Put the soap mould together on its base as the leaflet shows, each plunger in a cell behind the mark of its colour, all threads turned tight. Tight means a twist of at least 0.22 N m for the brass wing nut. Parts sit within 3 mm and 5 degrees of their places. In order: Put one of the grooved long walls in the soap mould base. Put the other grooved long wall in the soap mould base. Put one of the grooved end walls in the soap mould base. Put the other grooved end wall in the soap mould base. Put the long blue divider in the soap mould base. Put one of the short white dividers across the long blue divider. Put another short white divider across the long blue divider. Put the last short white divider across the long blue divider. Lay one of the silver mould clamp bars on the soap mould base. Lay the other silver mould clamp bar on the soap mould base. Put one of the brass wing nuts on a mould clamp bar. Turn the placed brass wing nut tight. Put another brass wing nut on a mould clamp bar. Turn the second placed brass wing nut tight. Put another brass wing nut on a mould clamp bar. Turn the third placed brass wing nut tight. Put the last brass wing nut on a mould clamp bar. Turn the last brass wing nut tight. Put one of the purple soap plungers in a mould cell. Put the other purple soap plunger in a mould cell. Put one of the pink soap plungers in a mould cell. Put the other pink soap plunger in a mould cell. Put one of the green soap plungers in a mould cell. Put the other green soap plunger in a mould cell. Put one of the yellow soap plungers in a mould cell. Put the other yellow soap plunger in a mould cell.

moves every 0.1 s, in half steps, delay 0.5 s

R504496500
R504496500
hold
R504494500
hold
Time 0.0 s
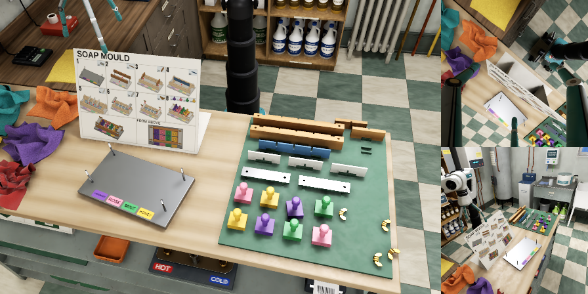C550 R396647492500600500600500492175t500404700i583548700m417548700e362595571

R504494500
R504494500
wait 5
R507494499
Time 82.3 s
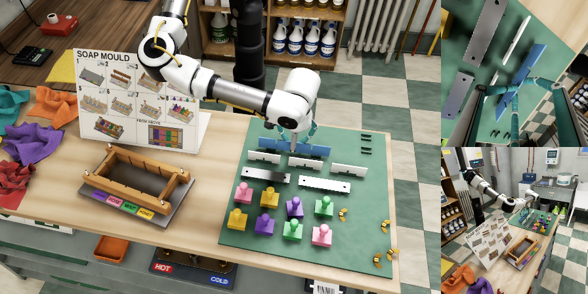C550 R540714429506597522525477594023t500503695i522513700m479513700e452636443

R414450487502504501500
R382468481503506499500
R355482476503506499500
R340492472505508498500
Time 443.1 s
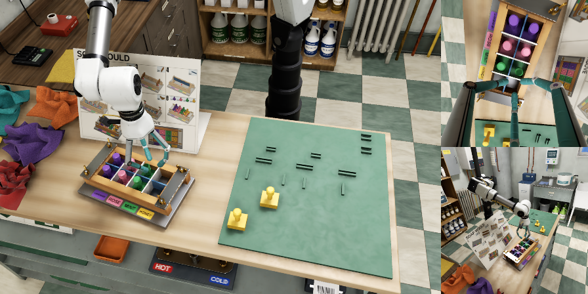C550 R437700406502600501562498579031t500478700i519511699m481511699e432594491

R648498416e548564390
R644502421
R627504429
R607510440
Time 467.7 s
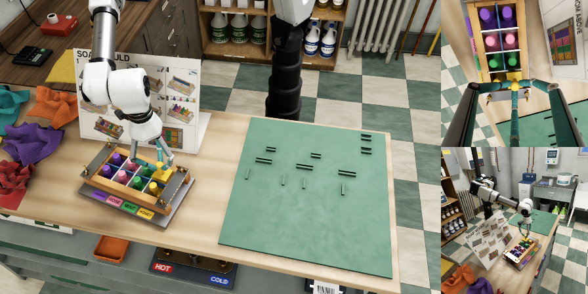C550 R441700405502600502588497548016t500486699i513509699m489507699e431598489

R502486501
R502482501
R504482502
R503486503
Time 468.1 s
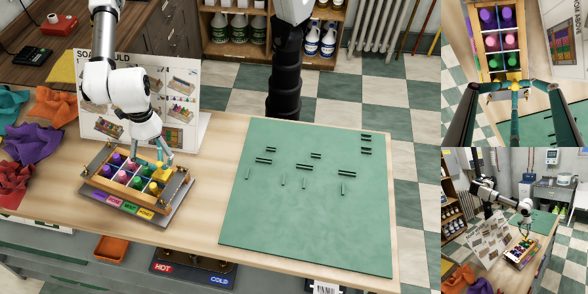C550 R441699405502600502588497548016t500486699i513509699m489507699e431598489

hold
R502498501
R502500501
R502502501
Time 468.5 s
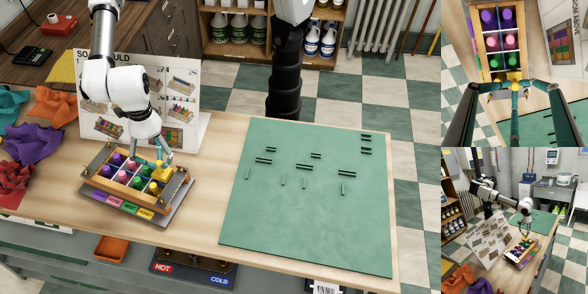C550 R441698405502600502588497548016t500486699i513509699m489507699e431597490

hold
hold
hold
hold
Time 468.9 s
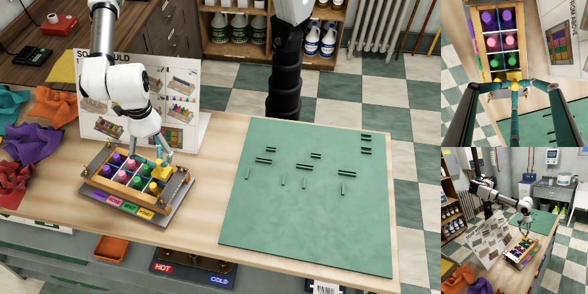C550 R441697405502600502588497548016t500486699i513509699m489507699e431597490

R502502501
R502504501498502499500
R502508501
R502510501
R504512502
R504512502
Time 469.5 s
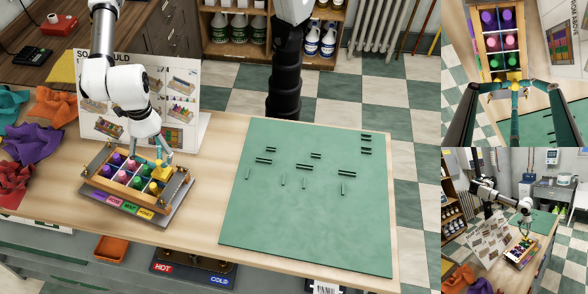C550 R441697405502600502588497548016t500486699i513509699m489507699e431597490

R504512502
R501512503
R501512503
R502512501
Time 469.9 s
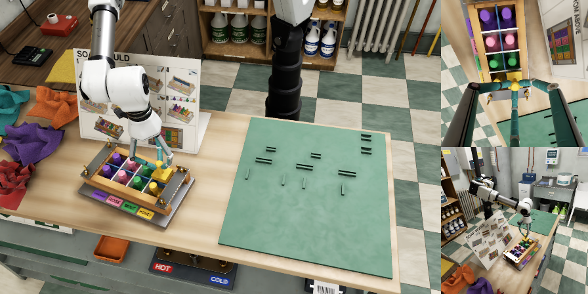C550 R441699405503600501588497547016t500486699i513509699m489507699e431597490

R502512501
R504512502
R504512502
R504514502
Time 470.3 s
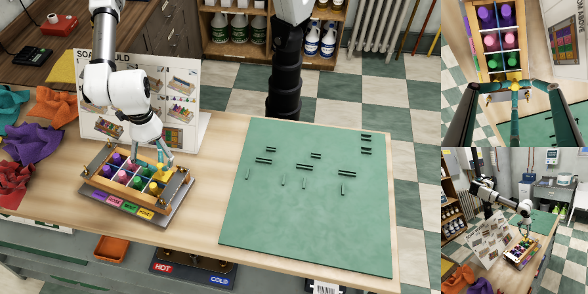C550 R441701405503600501588497547016t500486699i513508699m489507699e431598489

R502514501
R502512501
R502512501
R504512502i472483486m527485487
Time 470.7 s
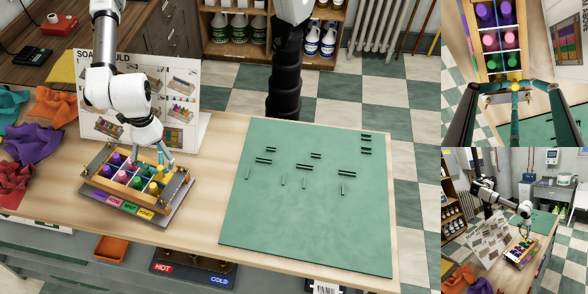C550 R441704405503600501588497547016t500486699i513508699m489507699e431599489

R503512503e498520488
R503512503
R501512503
R502510501
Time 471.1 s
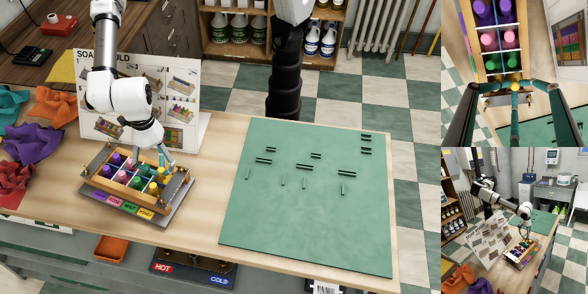C550 R441706405503600501588497547016t500486699i513508699m489507699e431599488

R502496501
hold
hold
hold
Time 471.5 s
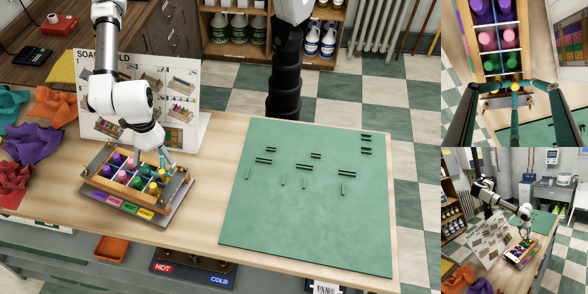C550 R441709405503600501588497547015t500486699i513508699m489507699e431601487

hold
hold
Rt500515495i476486489m523486489
Rt500506498i490494496m510494496
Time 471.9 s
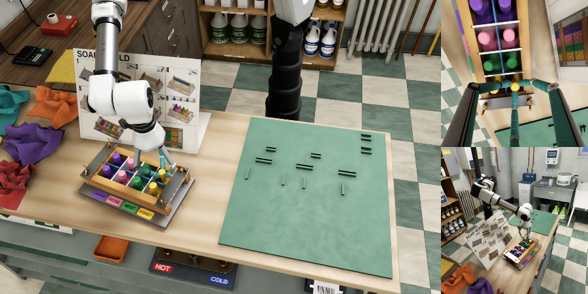C550 R441709405502600501588497547015t500486699i513508699m489507699e431601487

Rt500499500i501500500m500501500
Rt500499500i501501500m499501500
Rt500499500i501501500m499501500
Rt500498500i501501500m498501500
Rt500496500i503502500m496502500
Rt500491500i507504500m491504500
Ri506503500
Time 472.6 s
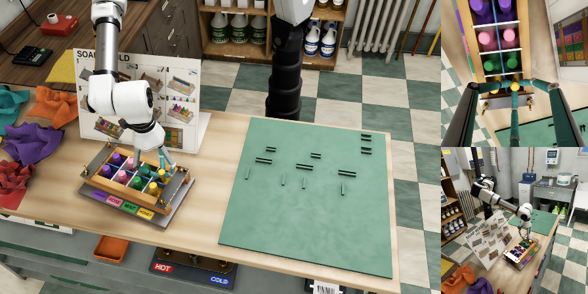C550 R441709405502600501588497547018t500485699i515509699m488508699e431601487

Rt500495500
hold
hold
hold
Rm499500500
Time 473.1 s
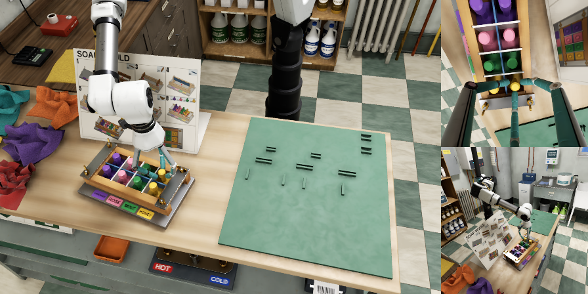C550 R441709405503600501588497547030t500479699i520512699m483511699e430601487

R503496503
R503486503
R502474501
R502456501
R502438501
R502422501
R503410503e502480510
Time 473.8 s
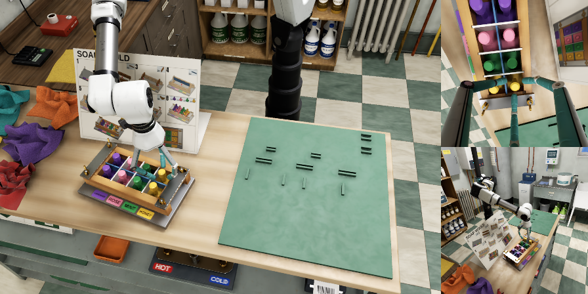C550 R441709405503600501588497547040t500474699i523513699m477513699e430601487

R503404503e502480510
R504402502e503482508
R502408501
R502416501
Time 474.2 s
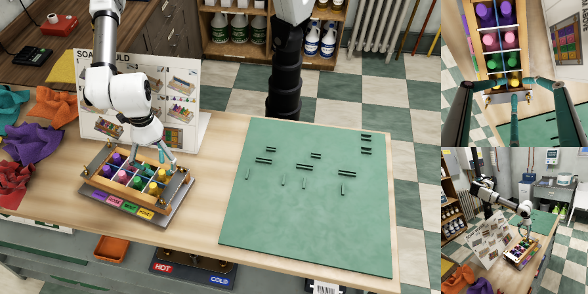C550 R441702405503600501588497547040t500474699i523513699m477513699e431599489

R502434501
R502452501
R501472503
R504484502
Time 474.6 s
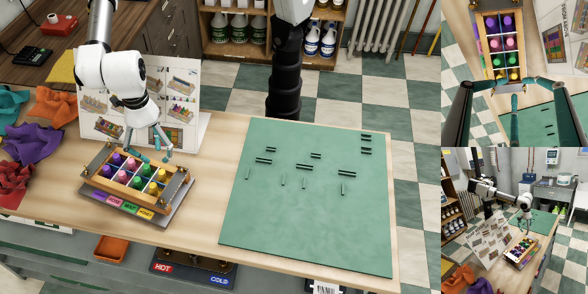C550 R441687405502600501588497547040t500474699i523513699m477513699e431594492

hold
R504496502
hold
hold
